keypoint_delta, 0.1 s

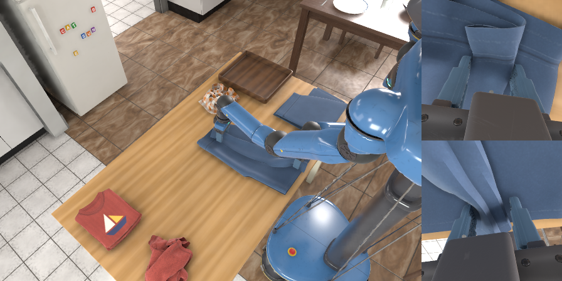R 376 1188 757, -1 100 -1, 60 2 80, 47. L 29 1187 917, -5 100 1, 49 2 87, 54. Base. Camera 1213, -2 80 60, 100 2 0

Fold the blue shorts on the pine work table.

R501501502499501498506500508 L501500502506500508500502498 B500500500
